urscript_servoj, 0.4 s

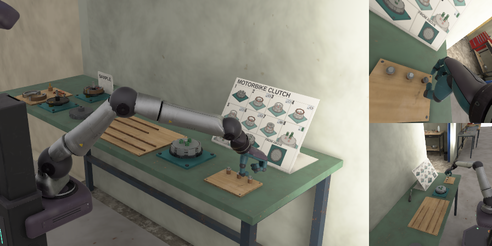R joints 56 48 14 58 14 44 -42, 566 -463 32, 0 0 -100, 97 -26 0, 14, tips 17 26 106, 17 67 108, 6 44 74, -10 40 66, -21 39 59. Torso joints 540. Base. Camera -635 -1314 787, 66 66 -36, 70 -71 0
servoj([0.9697, 0.8383, 0.2370, 1.0204, 0.2481, 0.7616, -0.7273])
rq_move(218)
set_thumb([0.017, 0.026, 0.106])
set_index([0.017, 0.067, 0.108])
set_middle([0.006, 0.044, 0.074])
set_ring([-0.010, 0.040, 0.066])
set_little([-0.021, 0.039, 0.059])
set_torso([0.540])
set_base([0.000, 0.000, 0.0000])

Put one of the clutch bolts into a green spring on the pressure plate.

servoj([0.9446, 0.8310, 0.2028, 1.0637, 0.2439, 0.6986, -0.6609])
set_little([-0.021, 0.040, 0.060])
